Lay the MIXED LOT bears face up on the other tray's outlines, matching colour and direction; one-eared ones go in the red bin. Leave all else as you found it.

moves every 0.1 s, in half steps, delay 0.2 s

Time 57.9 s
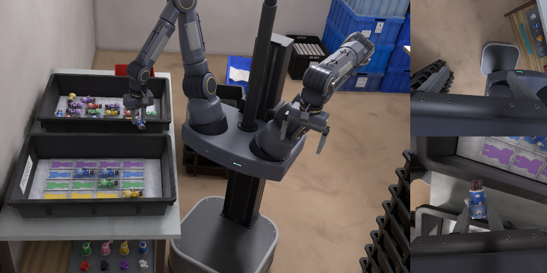C536 R457762619500600503422502438030e490645655 L596705530500600500413500550110e642648593

R484524379494408500500
R487546387494414500500
R488568405496426499500
R492582438496450501500
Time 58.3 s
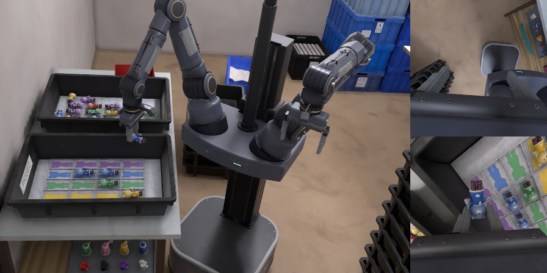C536 R455765594500600500478500402030e480649635 L596705530500600500413500550110e642648593

R495580468496472501500
R497562489498488501500
R498536499
hold
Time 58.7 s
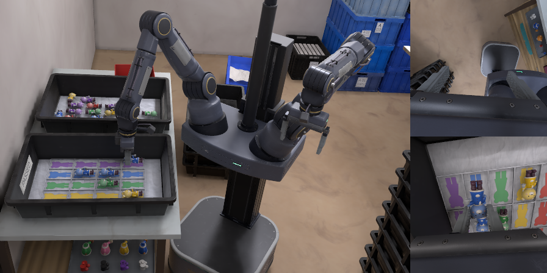C536 R453781581500600499511498401030e471657621 L596705530500600500413500550110e642648593

hold
hold
hold
R501500502
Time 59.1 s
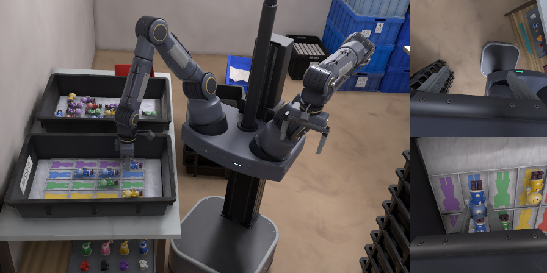C536 R453784581500600498511498401030e470659619 L596705530500600500413500550110e642648593

hold
R501500504
hold
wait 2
R501522502
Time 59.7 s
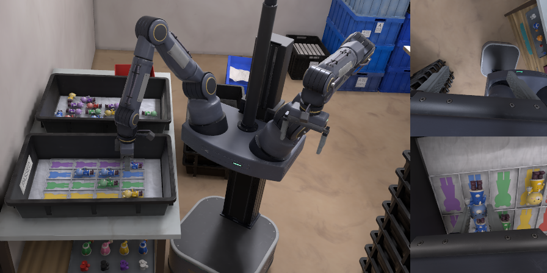C536 R453784581500600498511498401030e470659619 L596705530500600500413500550110e642648593

R502542501
R502540501
R501526502498500501510
R501512502
